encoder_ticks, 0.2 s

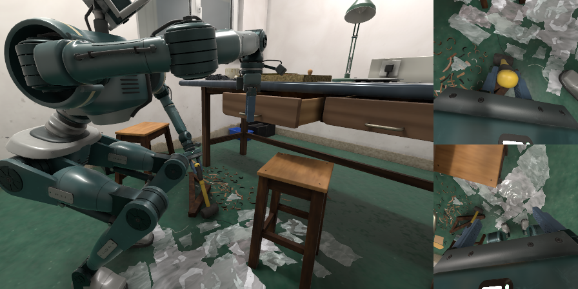R joints 94 10 -80 79 -88 101 -111, 480 6 663, 0 0 -100, 0 -100 0, 110. L joints -39 73 -23 95 141 -9 -111, 232 408 267, 42 -35 -84, -74 -66 -10, 33. Torso joints 16. Camera 439 -648 768, -9 95 -31, 100 10 1
3115,2161,1133,2945,1043,3194,789,110,1600,2875,1786,3133,3655,1944,781,33,16

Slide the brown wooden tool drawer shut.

3114,2161,1132,2945,1043,3194,789,110,1599,2886,1775,3142,3637,1943,807,0,16
